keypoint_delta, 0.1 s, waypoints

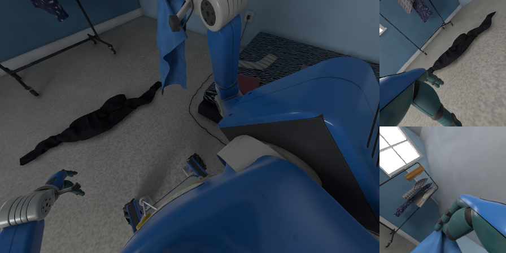R -84 99 491, -51 54 67, -33 -84 43, 0, tips 7 49 118, 19 35 119, 4 61 124. L -485 593 75, 0 100 0, 68 0 -73, 92, tips 15 7 124, 21 -99 126, 4 -101 125. Base. Head -37 59. Camera 839, 0 85 52, 100 0 0

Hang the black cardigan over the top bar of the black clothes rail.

R500499500500501499500501499t511517491i498490494m501491496 L500500500497500504503500497t500500500i500498499m500500499 B531512503
